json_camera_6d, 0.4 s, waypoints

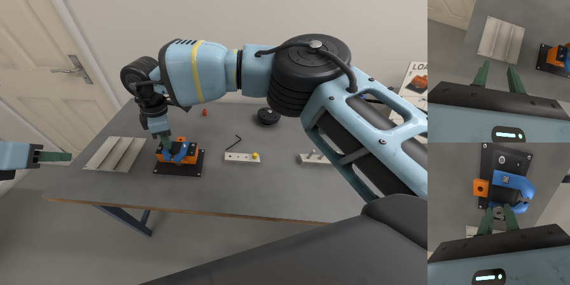R -154 -1 466, 0 69 73, 34 69 -65, 24. L -394 35 355, 1 12 99, 100 2 -1, 38. Base. Head -14 47. Camera 444, 0 -68 -73
{"right": {"position": [-0.154, -0.001, 0.466], "rotation": [0.942, -0.242, 0.234, 0.337, 0.686, -0.645], "gripper": 0.024}, "left": {"position": [-0.394, 0.035, 0.355], "rotation": [0.022, -0.992, 0.122, 1.000, 0.021, -0.009], "gripper": 0.038}, "base": [0.000, 0.000, 0.000], "head": [-0.240, 0.820]}

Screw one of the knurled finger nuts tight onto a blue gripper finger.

{"right": {"position": [-0.154, -0.001, 0.467], "rotation": [0.949, -0.225, 0.221, 0.315, 0.686, -0.656], "gripper": 0.039}, "left": {"position": [-0.395, 0.036, 0.355], "rotation": [0.022, -0.992, 0.123, 1.000, 0.021, -0.009], "gripper": 0.038}, "base": [0.000, 0.000, 0.000], "head": [-0.239, 0.819]}
